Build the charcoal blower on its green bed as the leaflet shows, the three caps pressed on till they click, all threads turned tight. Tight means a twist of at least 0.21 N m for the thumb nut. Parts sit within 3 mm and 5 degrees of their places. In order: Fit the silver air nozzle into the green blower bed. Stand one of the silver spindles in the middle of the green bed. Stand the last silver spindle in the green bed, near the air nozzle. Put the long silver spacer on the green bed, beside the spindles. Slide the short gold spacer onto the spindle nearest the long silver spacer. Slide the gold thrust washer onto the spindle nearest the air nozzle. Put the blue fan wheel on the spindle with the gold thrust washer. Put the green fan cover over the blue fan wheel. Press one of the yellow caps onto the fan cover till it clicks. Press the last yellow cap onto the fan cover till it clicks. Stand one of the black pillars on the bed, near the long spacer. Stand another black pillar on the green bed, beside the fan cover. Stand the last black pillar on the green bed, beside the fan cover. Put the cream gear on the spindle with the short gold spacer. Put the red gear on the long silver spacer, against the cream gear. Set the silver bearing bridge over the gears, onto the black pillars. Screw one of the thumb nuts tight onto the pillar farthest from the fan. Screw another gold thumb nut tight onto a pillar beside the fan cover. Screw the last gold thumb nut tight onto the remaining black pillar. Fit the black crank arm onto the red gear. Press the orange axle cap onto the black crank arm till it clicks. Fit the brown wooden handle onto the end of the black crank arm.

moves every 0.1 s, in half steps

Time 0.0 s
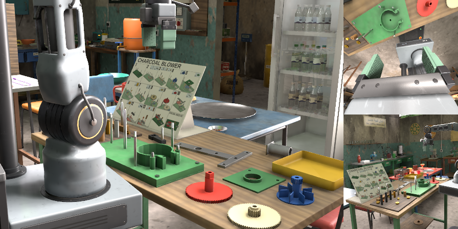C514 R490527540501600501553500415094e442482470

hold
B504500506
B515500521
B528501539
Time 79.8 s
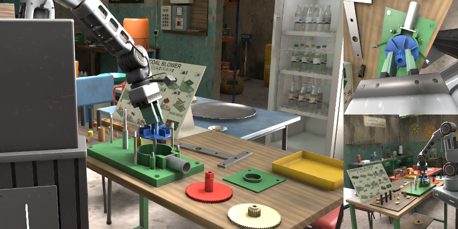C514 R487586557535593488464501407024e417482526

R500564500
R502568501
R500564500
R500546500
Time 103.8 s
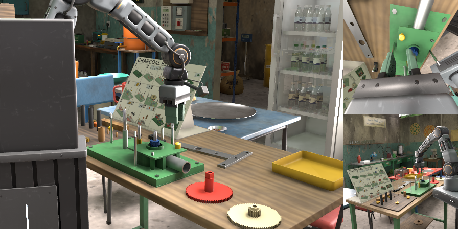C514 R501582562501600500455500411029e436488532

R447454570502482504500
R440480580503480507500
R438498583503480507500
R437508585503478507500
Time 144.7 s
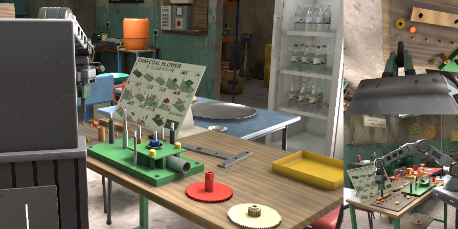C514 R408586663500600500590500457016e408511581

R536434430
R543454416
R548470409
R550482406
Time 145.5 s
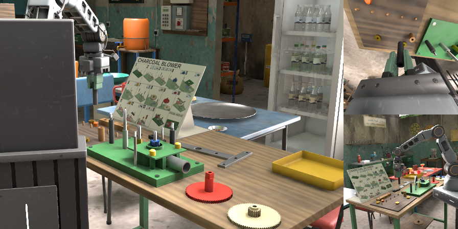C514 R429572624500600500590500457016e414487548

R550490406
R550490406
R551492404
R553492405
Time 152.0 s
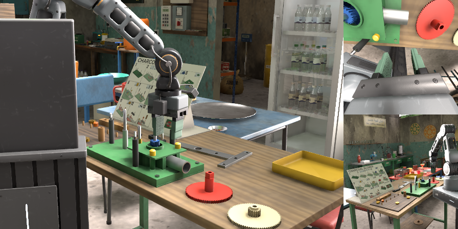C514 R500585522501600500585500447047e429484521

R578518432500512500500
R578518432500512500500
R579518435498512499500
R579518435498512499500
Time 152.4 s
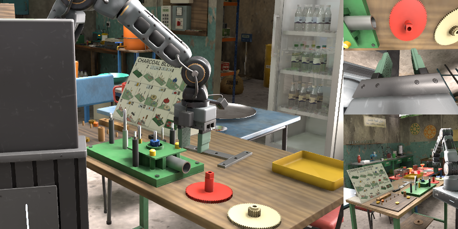C514 R517589507500600500579500439047e445491516

R579516435500512500500
R580518433500512500500
R580518433498512499500
R577520434499510497500
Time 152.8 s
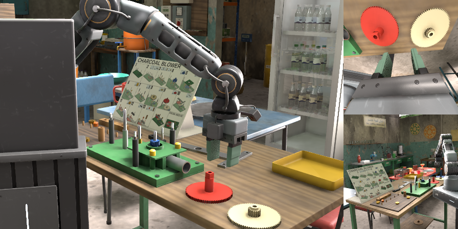C514 R535593492500600500574500433047e459501509

R576522436499508497500
R573528439500508500500
R566534446500508500500
R543536466
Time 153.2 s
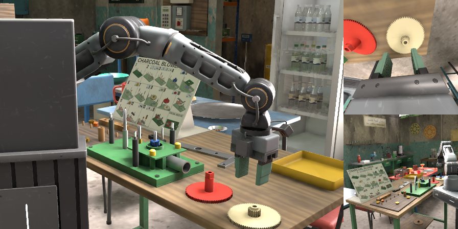C514 R549599480499600501570501428047e472518502

R516530487
R504518498
hold
R500504500
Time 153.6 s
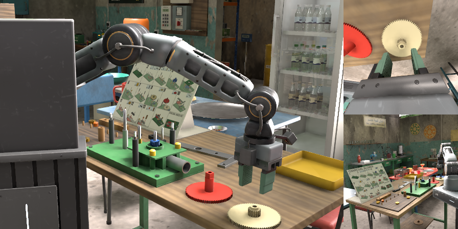C514 R550602479500600500570500428047e474522501

hold
hold
hold
R501512498
R502528497
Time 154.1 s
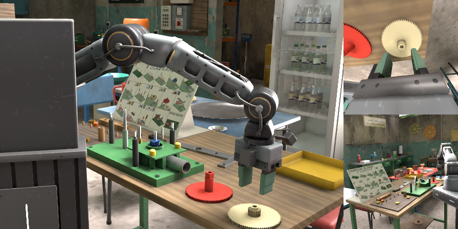C514 R550603479500600500570500428047e474522501

R502544497
R501552498
R501550498
R501544498
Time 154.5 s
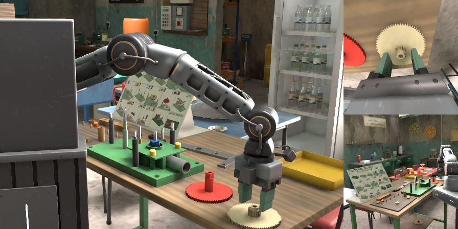C514 R551614478500600500570500428047e477528500

R500530500
R500518500
hold
R500502500
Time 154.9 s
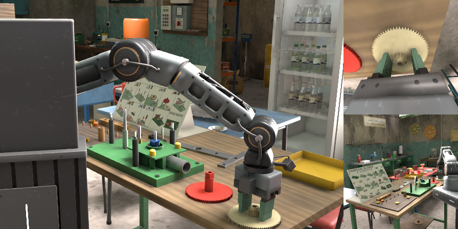C514 R551619478500600500570500428047e478530499

R499500502498500499460
R499500502498500499460
R500498500500500500460
hold
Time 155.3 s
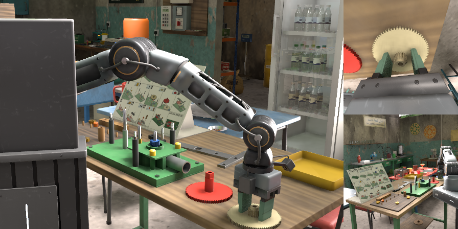C514 R551619478500600500570499428042e478530500

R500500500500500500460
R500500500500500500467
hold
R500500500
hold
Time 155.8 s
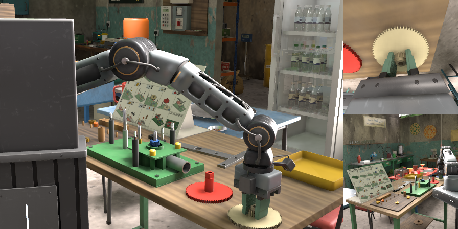C514 R551619478500600500570500428025e478530500

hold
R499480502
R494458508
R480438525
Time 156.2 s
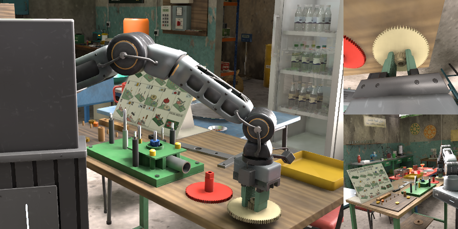C514 R550613480500600500570500428025e477527500

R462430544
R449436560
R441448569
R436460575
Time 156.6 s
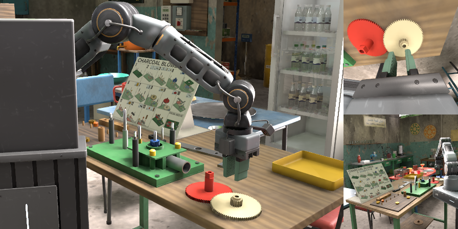C514 R538599493501600499570499428019e467509507

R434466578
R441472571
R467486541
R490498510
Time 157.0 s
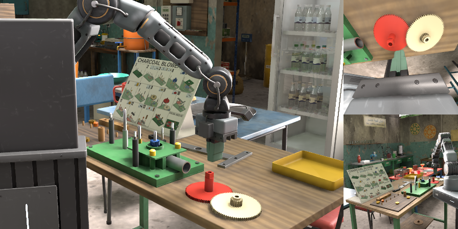C514 R529595505501600500570499428000e457499514

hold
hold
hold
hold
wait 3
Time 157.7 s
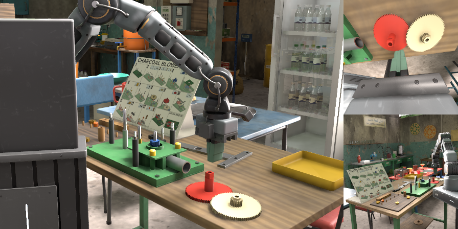C514 R529595505500600500570500428000e457499514

R507492490500500500540
R517488478502500501540
R534498458506500502540
R547510442508500503540
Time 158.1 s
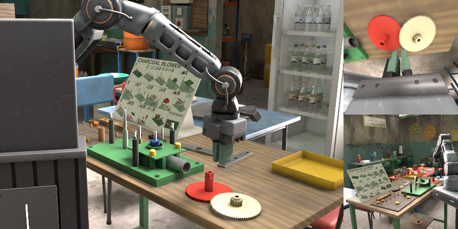C514 R534594498499600503570502428012e460502511

R549520439508500503539
R543526447505500503500
R527526468503500502500
R511524488
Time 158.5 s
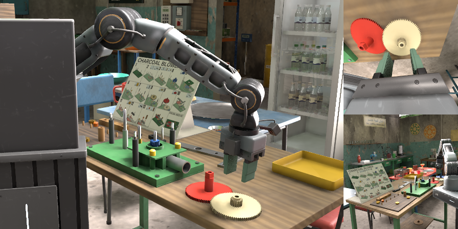C514 R542600489497600507570507429047e469512505

R501514498
hold
R500500500
hold
hold
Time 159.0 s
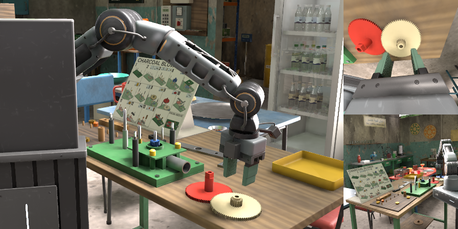C514 R542601488497600506570507429047e469513504

R499514502
R499530502
R501544503
R499552502498500499500
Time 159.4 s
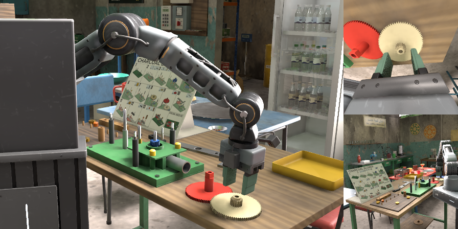C514 R542608489497600506570507429047e471516504

R498552503
R498544503
R499530502
R498518499
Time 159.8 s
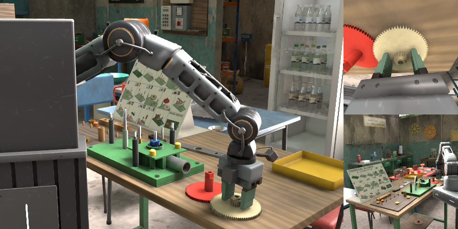C514 R541617489497600506570506429047e474520504

R500508500
R500502500
hold
R500498500500500500460
R500500500500500500460
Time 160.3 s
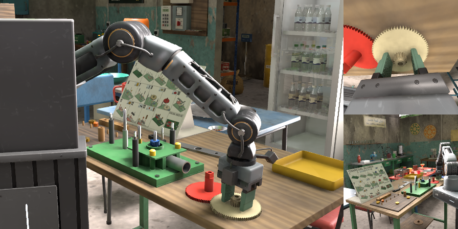C514 R541617489498600506570506429047e474520503

R500500500500500500460
R500500500500500500460
hold
hold
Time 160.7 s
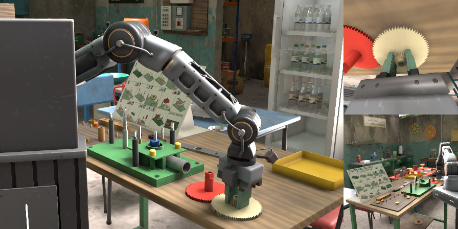C514 R541617489498600506570506429025e474520503

hold
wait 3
R499478502
R495456504
R483432518
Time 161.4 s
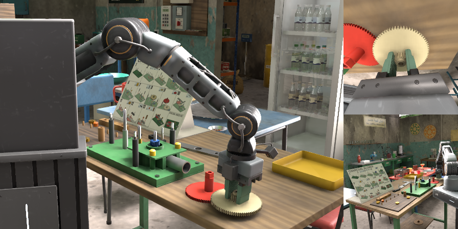C514 R541613490498600506570506429025e472517504

R472420534
R458424551
R447438563498500499500
R441452571
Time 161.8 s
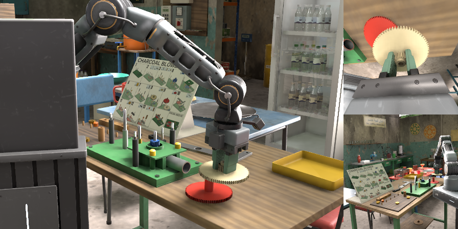C514 R532597500499600505570504428025e461503510

R438460576499500502500
R437468578499500502500
R434470578
R434472578498500499500
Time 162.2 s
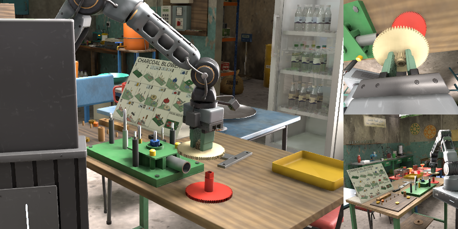C514 R518589517499600504570503428025e448492518

R436472580
R436472580
R434472578497500501500
R435472577
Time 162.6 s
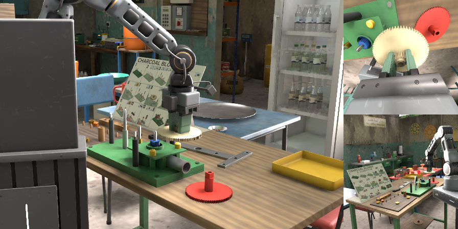C514 R504583534500600502570501428025e433486523

R436472580500500500500
R436472580500500500500
R434470578498500499500
R435472577
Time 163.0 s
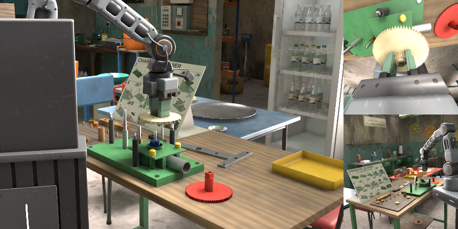C514 R489576552501600501570500428025e421483525

R437474578
R437482578
R441492571500500500500
R464506546
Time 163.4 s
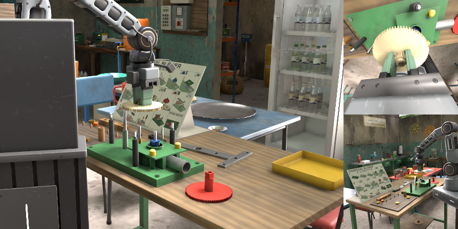C514 R476573568502600500570499428025e414482524

R485518521
R495516507
R499506502
R500500500
